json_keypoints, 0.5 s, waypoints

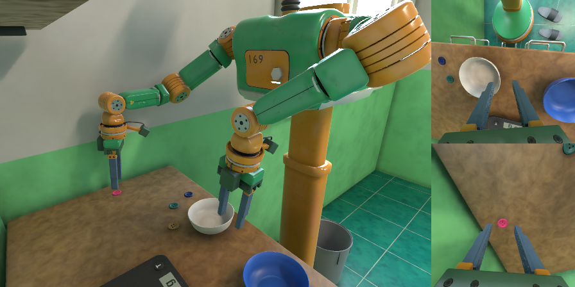R 454 -270 47, 11 -6 -99, 45 89 0, 47. L 320 87 67, 4 -20 -98, -16 97 -20, 38. Camera 600 415 415, -55 -74 -38, -79 61 -3
{"right": {"points": [440.7, -262.8, 166.0, 438.8, -299.6, 47.0, 469.3, -239.9, 46.9]}, "left": {"points": [314.9, 110.3, 184.3, 315.4, 114.8, 60.9, 324.8, 58.4, 72.7]}}

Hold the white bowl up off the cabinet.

{"right": {"points": [447.2, -264.2, 131.3, 443.4, -300.7, 12.3, 477.2, -242.9, 12.3]}, "left": {"points": [310.9, 95.1, 149.9, 310.7, 99.1, 26.5, 320.1, 42.8, 38.4]}}
